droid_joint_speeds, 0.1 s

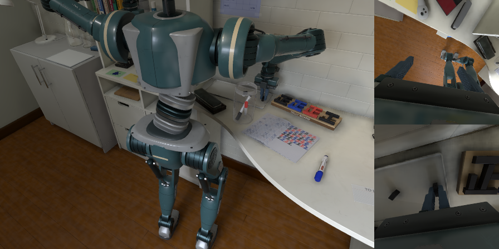R joints 81 43 -118 82 87 -55 52, 482 -284 23, 0 0 -100, -18 -98 0, 10. L joints -1 112 14 128 -65 87 -140, 313 337 354, 0 0 -100, 0 -100 0, 110. Torso joints 416. Base. Camera -684 -364 756, 71 33 -63, 38 -92 -5

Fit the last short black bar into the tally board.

[0.08, 0.06, 0.03, 0.10, 0.00, -0.08, 0.02, 1.00, 0.00, 0.00, 0.00, 0.00, 0.00, 0.00, 0.00, 0.00, 0.000, 0.000, 0.000, 0.00]
